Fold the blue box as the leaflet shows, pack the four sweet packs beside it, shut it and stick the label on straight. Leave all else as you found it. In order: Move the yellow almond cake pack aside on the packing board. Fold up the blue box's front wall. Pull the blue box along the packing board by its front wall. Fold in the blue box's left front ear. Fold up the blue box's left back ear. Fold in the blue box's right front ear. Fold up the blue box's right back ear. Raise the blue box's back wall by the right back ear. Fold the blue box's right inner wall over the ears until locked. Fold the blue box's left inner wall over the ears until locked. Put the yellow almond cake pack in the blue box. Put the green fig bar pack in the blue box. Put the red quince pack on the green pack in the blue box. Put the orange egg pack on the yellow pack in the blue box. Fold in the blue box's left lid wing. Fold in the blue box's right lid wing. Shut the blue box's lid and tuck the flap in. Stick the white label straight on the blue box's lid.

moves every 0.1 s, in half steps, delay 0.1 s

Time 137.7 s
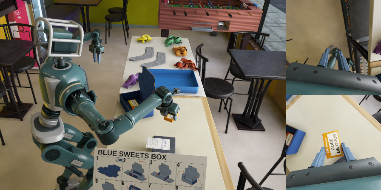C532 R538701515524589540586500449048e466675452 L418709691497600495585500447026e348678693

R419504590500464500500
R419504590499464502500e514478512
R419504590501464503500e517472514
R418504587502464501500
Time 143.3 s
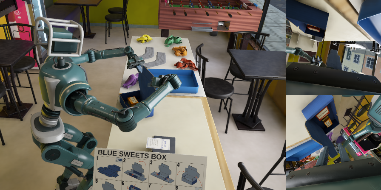C532 R518677556458552574410467473030e485672470 L505700630546542422586500551000e407694685

R543470529541490464500
hold
hold
hold
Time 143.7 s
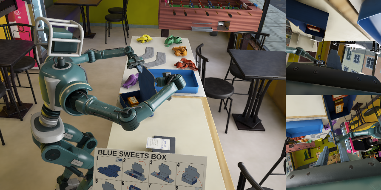C532 R525672560464542583408495462030e488674474 L505700630546542422586500551000e407693685

hold
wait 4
R491510520 L505514475
R482520540 L511524453500498500500
R477526552 L509520459
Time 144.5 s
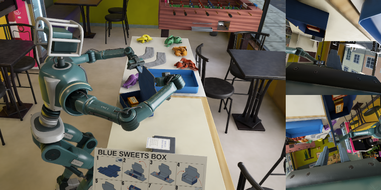C532 R523674564464542583408494462030e488674474 L506703625546542422586500551000e408695684

R479522548
R485514531 L500500500
R494506510499500502500
R500500500
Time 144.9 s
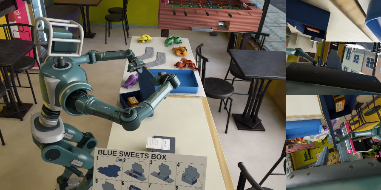C532 R520677571464542583408494462030e489675476 L506704623547542422586500551000e409695683

R500498500502500501470
hold
R501500498
hold
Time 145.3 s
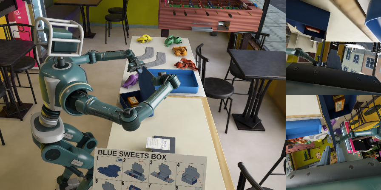C532 R520677571463542583408494462013e489675476 L506704623547542422586500551000e409695683

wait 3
R500500500
hold
hold
L475500488
